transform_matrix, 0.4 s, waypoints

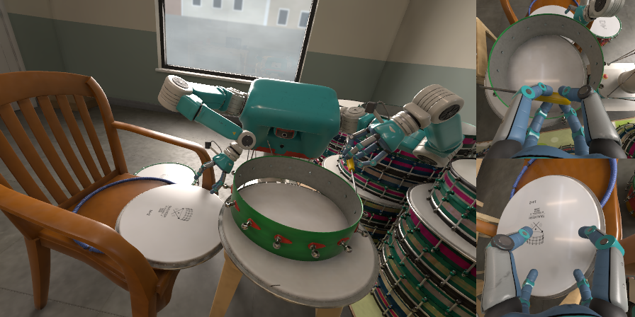R 478 -290 502, 39 -55 -74, -57 49 -66, 92, tips 0 -53 123, 52 0 123, 0 53 123, -53 0 123. L 568 128 728, 0 -64 -77, -71 -54 44, 18, tips 0 15 122, 15 0 122, 0 -16 122, -16 0 122. Camera 1123 -128 959, -88 -7 -46, -14 98 11
right matrix: -0.726 -0.566 0.390 0.478 -0.677 0.488 -0.551 -0.290 0.121 -0.664 -0.738 0.502; gripper: 0.092; thumb: 0.000 -0.053 0.123; index: 0.052 0.000 0.123; middle: 0.000 0.053 0.123; ring: -0.053 0.000 0.123
left matrix: 0.699 -0.715 0.001 0.568 -0.551 -0.540 -0.636 0.128 0.455 0.444 -0.772 0.728; gripper: 0.018; thumb: 0.000 0.015 0.122; index: 0.015 0.000 0.122; middle: 0.000 -0.016 0.122; ring: -0.016 0.000 0.122

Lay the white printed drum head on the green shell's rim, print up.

right matrix: -0.407 -0.739 0.536 0.448 -0.859 0.109 -0.501 -0.240 0.312 -0.664 -0.679 0.479; gripper: 0.093; index: 0.053 0.000 0.123
left matrix: 0.699 -0.715 0.002 0.567 -0.551 -0.540 -0.636 0.128 0.456 0.443 -0.772 0.728; gripper: 0.003; thumb: 0.000 -0.008 0.107; index: -0.017 0.000 0.098; middle: -0.001 0.016 0.100; ring: 0.016 0.000 0.099
